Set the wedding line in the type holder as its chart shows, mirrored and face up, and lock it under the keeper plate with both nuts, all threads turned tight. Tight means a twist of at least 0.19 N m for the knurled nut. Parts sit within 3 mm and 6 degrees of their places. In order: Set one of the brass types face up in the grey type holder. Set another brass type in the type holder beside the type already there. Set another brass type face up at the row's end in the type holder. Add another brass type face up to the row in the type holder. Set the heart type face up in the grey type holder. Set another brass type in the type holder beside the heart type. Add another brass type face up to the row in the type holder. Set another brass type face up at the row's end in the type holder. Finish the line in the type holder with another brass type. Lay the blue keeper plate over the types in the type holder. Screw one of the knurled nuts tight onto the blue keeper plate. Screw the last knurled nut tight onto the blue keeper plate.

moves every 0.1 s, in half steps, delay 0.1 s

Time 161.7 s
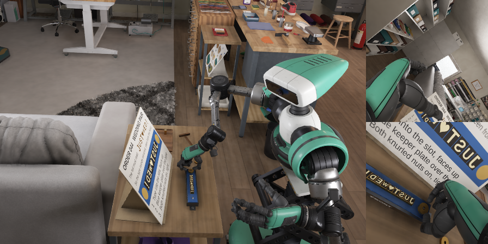C533 R521752541501600500400501499014t513526608i517566608m506544574r490541566l479539560e557690625 L554664419430488571571499570096t515512623i521394624m504394625r487393622l472396602e642740435

R511500477t506503498
R529500493t505505497
R525500513t501502499e505496512
R507498526t499500500e510492523
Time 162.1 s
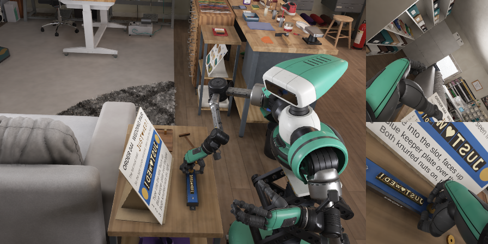C533 R524752536500600499400500499012t519529606i518567608m506544574r490541566l479539560e555691622 L554664418430488570571499570096t515512623i521394624m504394625r487393622l472396602e642740435

R502500536e514494531
R509502535i500496499e515498529
R510502520i500495499
hold
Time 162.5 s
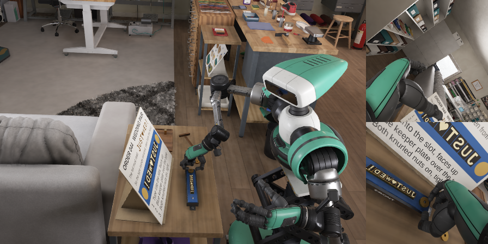C533 R525752543500600499400500500013t518528606i517569608m506544574r490541566l479539560e557690627 L554664418430488571571499570096t515512623i521394624m504394625r487393622l472396602e642740435

R503500500i500495498
hold
R499500498
R479500497
